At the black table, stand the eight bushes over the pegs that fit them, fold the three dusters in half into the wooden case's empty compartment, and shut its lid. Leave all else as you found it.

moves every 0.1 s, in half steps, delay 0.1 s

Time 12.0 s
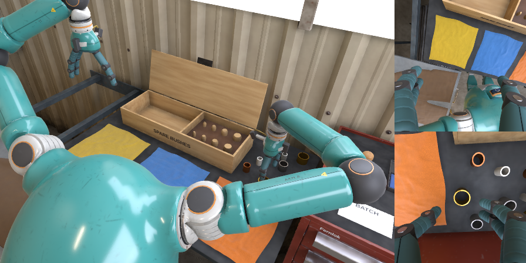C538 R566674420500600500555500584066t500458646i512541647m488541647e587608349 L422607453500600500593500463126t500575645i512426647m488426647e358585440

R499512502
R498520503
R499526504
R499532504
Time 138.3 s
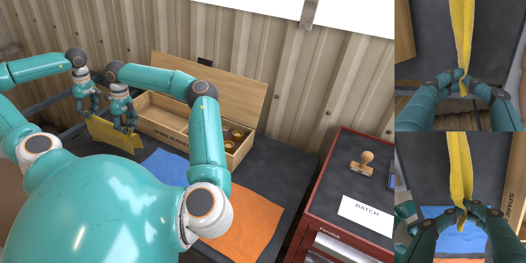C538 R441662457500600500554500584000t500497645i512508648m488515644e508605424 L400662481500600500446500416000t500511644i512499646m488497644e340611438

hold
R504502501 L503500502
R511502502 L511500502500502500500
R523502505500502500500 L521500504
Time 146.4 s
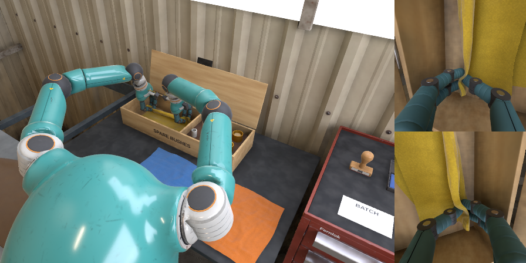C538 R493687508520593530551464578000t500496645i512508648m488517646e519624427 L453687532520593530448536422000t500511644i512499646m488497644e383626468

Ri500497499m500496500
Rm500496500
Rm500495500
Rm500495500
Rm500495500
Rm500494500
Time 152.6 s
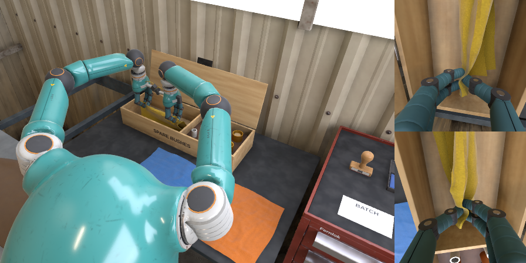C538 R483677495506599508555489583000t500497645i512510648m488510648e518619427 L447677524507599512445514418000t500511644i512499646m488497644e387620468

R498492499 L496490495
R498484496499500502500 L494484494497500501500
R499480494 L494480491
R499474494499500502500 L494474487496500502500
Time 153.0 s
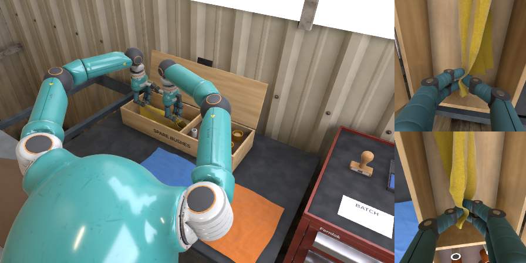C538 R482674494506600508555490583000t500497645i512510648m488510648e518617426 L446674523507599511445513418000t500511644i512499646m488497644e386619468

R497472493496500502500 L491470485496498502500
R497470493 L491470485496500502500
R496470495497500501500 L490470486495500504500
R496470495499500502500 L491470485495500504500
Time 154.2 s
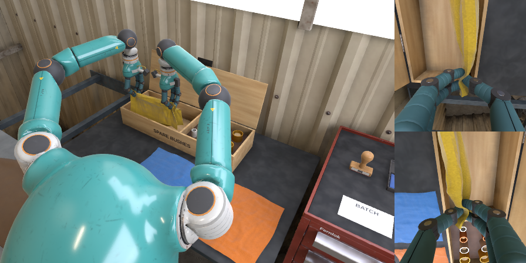C538 R479654489502600503555497583000t500497645i512510648m488510648e516608424 L440654512502600503445503417000t500511644i512499646m488497644e382609464

R484472477497500501500 L484472477497500501500
R485470476 L485470476497500501500
R485472476497500501500 L485472476
R485474476496500502500 L485474476498500503500
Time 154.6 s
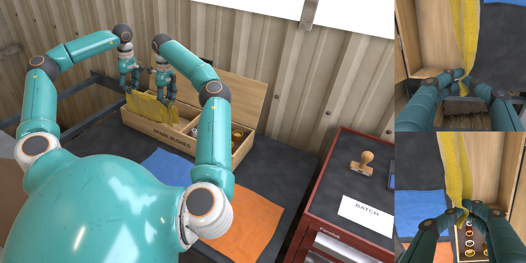C538 R476648484501600501555498583000t500497645i512510648m488510648e517604423 L436648507501600501445502417000t500511644i512499646m488497644e378607462

R483478475e505482492 L485478476
R484484473e508478491 L483484475
R481490471e509486494 L481488471498500499500
R480496468499500502500e514496497 L477496469
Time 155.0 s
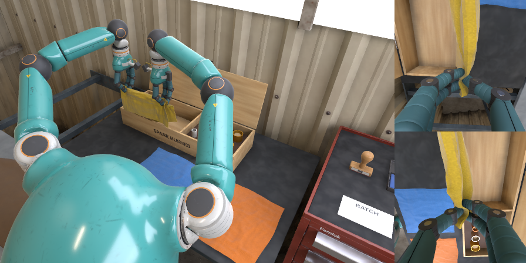C538 R472645478501600500555499584000t500497645i512510648m488510648e518601422 L433645501500600500445500417000t500511644i512499646m488497644e373605460

R480502468e514496497 L480502468
R479508470 L481508471
R481510474 L483510475
R487516480 L486516481
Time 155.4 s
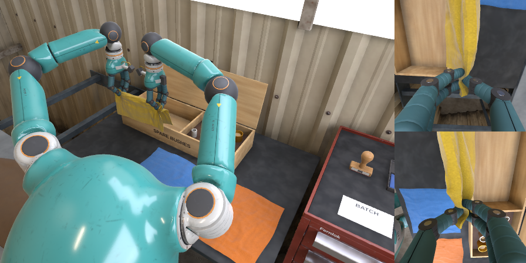C538 R468646471500600500555500584000t500498645i512510648m488510648e521600421 L428646495500600500445500417000t500511644i512499646m488497644e367605457

R493524486 L492524487
R497530493 L497530493
R498534499 L499534497
R500532500 L500532500
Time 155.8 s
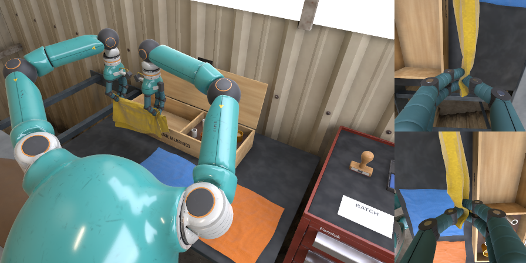C538 R467652470500600500555500584000t500498645i512510648m488510648e523603422 L427652493500600500445500417000t500511644i512499646m488497644e364607457

R500526500 L497528501
R500518500 L499518502
R500512500 L500512500
R500506500
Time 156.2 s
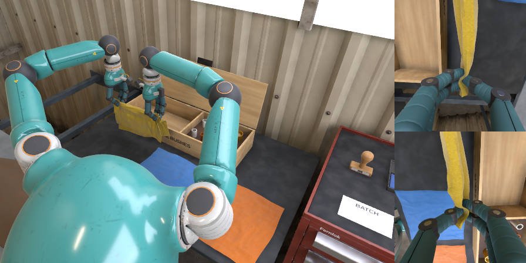C538 R467656470500600500555500584000t500497645i512510648m488510648e524605422 L427656493500600500445500417000t500511644i512499646m488497644e363609457

L500502500
hold
R500500500
hold
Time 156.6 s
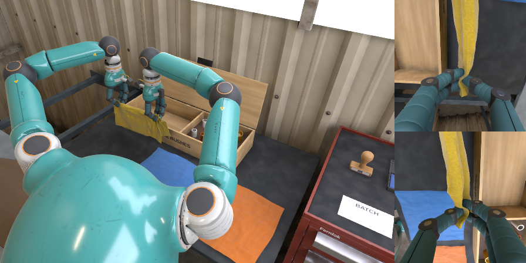C538 R467656470500600500555500584000t500497645i512510648m488510648e524606422 L427656493500600500445500417000t500511644i512499646m488497644e363609457

hold
hold
hold
hold
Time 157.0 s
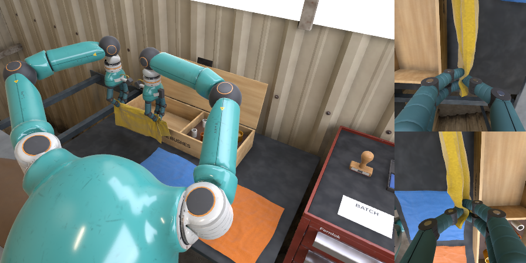C538 R467656470500600500555500584000t500497645i512510648m488510648e524606422 L427656493500600500445500417000t500511644i512499646m488497644e363609457

hold
hold
R502502504 L502502504
R505504508 L505504508
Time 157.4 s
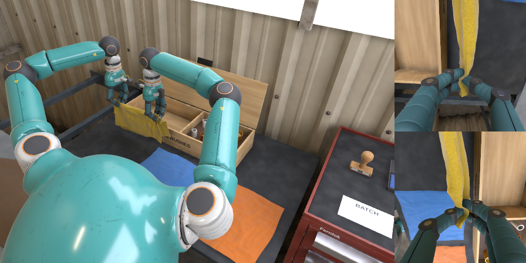C538 R467656470500600500555500584000t500497645i512510648m488510648e524606422 L427656493500600500445500417000t500511644i512499646m488497644e363609457

R509510515 L509510515
R513514520 L513514520
R516516527 L517516525e523502512
R518518531 L516518530e526498512
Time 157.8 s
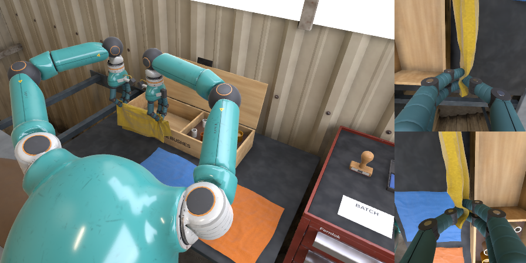C538 R469659474500600500555500584000t500497645i512510648m488510648e523608423 L430659498500600500445500417000t500511644i512499646m488497644e367610459

R518518531 L518518531502500501500e529502514
R521518530 L520518532
R520518532 L520518532
R518520531 L518518531
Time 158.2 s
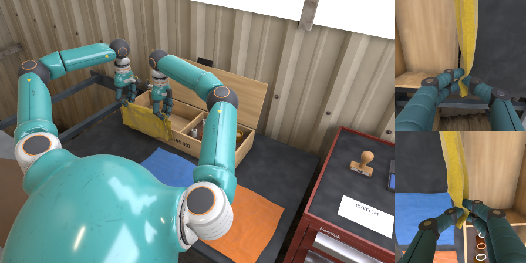C538 R474663481500600500555500584000t500497645i512510648m488510648e522611424 L434663504500600500445500417000t500511644i512499646m488497644e373611462

R518520528501500498500 L518520528
R517520525e491508503 L515520524
R515520524503500499500e493508503 L515520524503500499500
R514520523503500499500e493510503 L514520523504500498500
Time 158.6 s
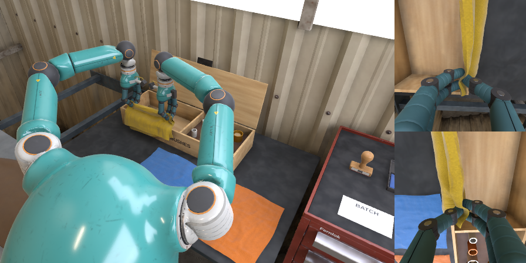C538 R477667486501600500555499584000t500497645i512510648m488510648e520614425 L438667510500600501445501417000t500511644i512499646m488497644e379613465

R513522520 L511524519
R513520520504500498500 L511520519
R512524518 L512524518503500499500
R512522518 L512522518504500498500
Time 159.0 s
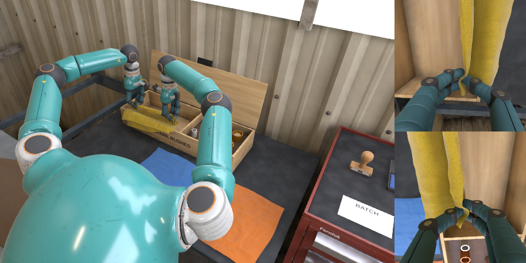C538 R480672491502600502555497584000t500497645i512510648m488510648e518617426 L440672515501600502445502417000t500511644i512499646m488497644e382616466

R511522517503500499500 L511522517504500498500
R509524515504500498500 L511522517504500498500
R507524514505500496500 L510524514504500498500
R508524513505500496500 L508524513505500496500
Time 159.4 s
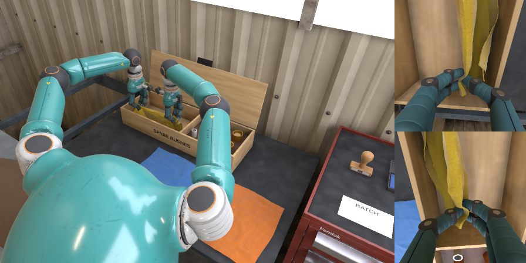C538 R482677494503600504555495584000t500497645i512510648m488510648e517620427 L443677518503600505445505417000t500511644i512499646m488497644e385619467

R507522512504500498500 L507524512
R508524510504500498500 L505522510504500498500
R506522509504500498500 L506520509505500496500
R506516509504500498500 L505518508
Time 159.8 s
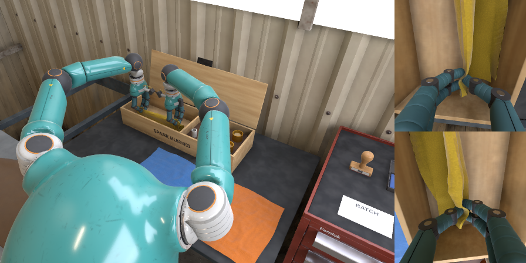C538 R484682497505600507555491583000t500497645i512510648m488510648e517623427 L444682520505600508445509417000t500511644i512499646m488497644e385621468

R503512507 L504514505503500499500
R502508504503500499500 L502508504
R502504501
L500500500501500498500
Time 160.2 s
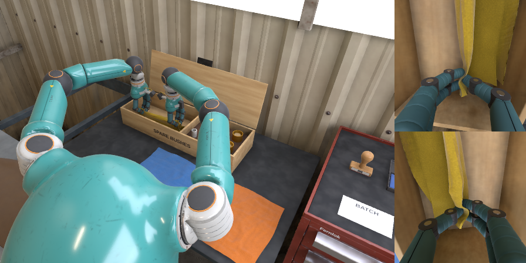C538 R485684498506599509554489583000t500497645i512510648m488510648e518623427 L445684521505599509445510417000t500511644i512499646m488497644e385622468

hold
L500500500
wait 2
R502500501 L501500503
R501500503 L502502504
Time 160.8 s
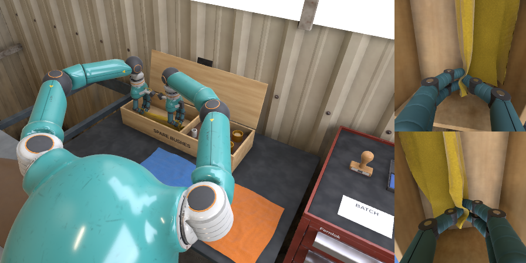C538 R485684498506599509554489583000t500497645i512510648m488510648e518623427 L445684522506599509445511417000t500511644i512499646m488497644e385622468

R502502504 L504502505
R502504504 L506502506
R503504507501502498500 L506504509503500499500
R505504508 L506504509
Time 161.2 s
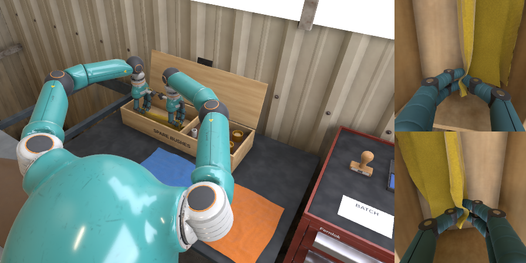C538 R485685499506599509555489583000t500497645i512510648m488510648e517624427 L446684523506599510445512417000t500511644i512499646m488497644e386623468

R505504508501500498500 L505504510504500498500
R505504508 L507504512
R503504507 L507504512
R503504507503500499500 L507504512501500498500
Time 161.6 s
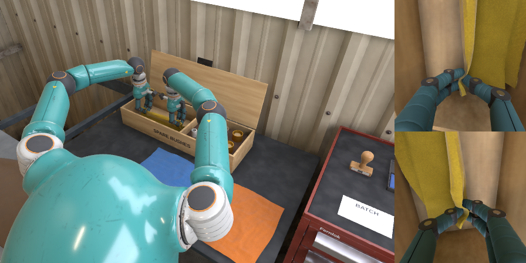C538 R486685500507599509555488583000t500497645i512510648m488510648e515625428 L448685525507599512446514417000t500511644i512499646m488497644e388624469

R506504506 L508506510504500498500
R506504506 L506506509
R505504508501500498500 L506504509
R505504508 L507504512501500498500
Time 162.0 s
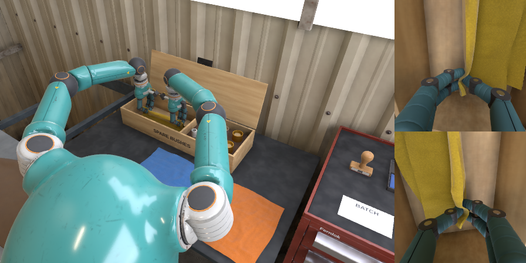C538 R487686502507599511555487583000t500497645i512510648m488510648e514626428 L449686527508599513446515417000t500511644i512499646m488497644e390625469

R505502508 L505504510
R501502506 L505504508503500499500
R501502503 L504502505
R502502501 L502500504501500498500
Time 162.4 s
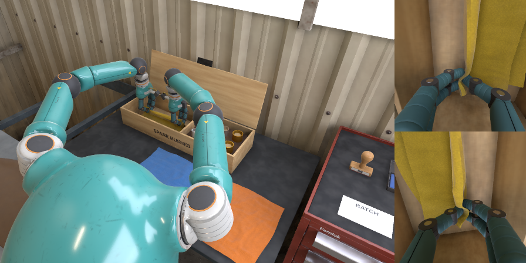C538 R488687503508599511554487583000t500497645i512510648m488510648e513627428 L450687529509599514446517418000t500511644i512499646m488497644e391625469

hold
hold
L500500500
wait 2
Rt500487500i500502499m500503499 Lt500493497i500507496m500503499
Rt500476499i500512498m500513498 Lt500501499i500496499m500494501
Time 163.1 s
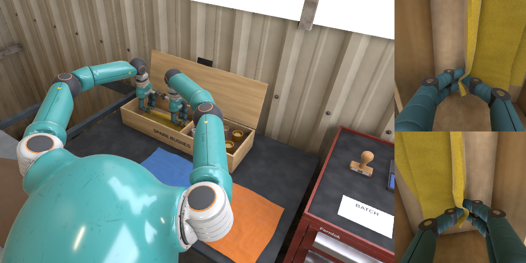C538 R488687503508599511555487583000t500497645i512510648m488510647e513627428 L450687530510598515446517418000t500511644i512499646m488497644e391626469

Rt500471499i500516498m500517498 Lt500510501i500482500m500484502
Rt500482499i500513499m500514499 Lt500513502i500478501m500481502
Rt500496500i500506500m500506500 Lt500512502i500480501
Rt500503501i500501501m500500501 Li500489501
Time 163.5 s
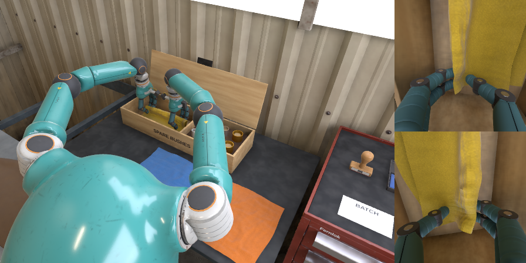C538 R488687503508599511555487583035t500472644i512524646m488524646e513627428 L450687530510598515446517418024t500522645i512481647m488480646e391626469

Rt500504501 Li500496500
hold
Ri500499500
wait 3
R502500501503500499500
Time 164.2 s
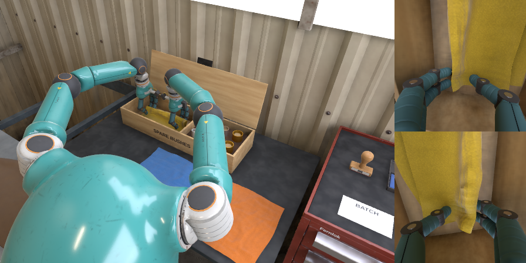C538 R488687503508599511555486583031t500476645i512523647m488523647e513627428 L450687530510598515446518418030t500524646i512477647m488477647e391626469

R502498504504500498500 L502498501503500499500
R503498507504500498500 L503496502504500498500
R503496509505500496500 L502496504505500496500
R508494510508500495500 L504496505508500495500
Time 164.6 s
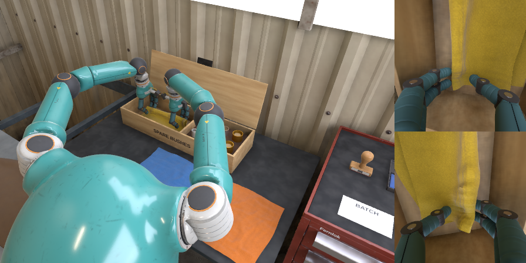C538 R489686504510599514554483582031t500476645i512523647m488523647e513626428 L451686530511598517446520418030t500524646i512477647m488477647e390625469

R508492510508500495500 L504494505509502494500
R507490512508500495500 L504490505508502495500
R505490510508500495500 L503490507508500495500
R505486508505500496500 L502486504
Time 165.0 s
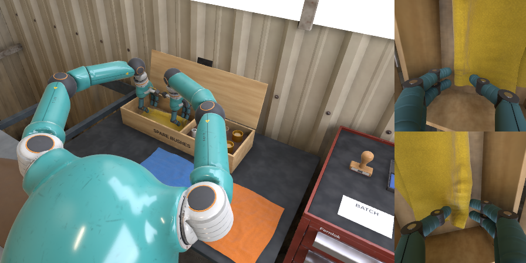C538 R490684507513597520553476581030t500476645i512523647m488523647e515625428 L452684531515596523447527420030t500524646i512477647m488477647e387625469

R504480505504500498500 L501480503
R501476503 L502474501
R502472501e497478498 L500472500
R499470497497500501500 L498470496497500501500
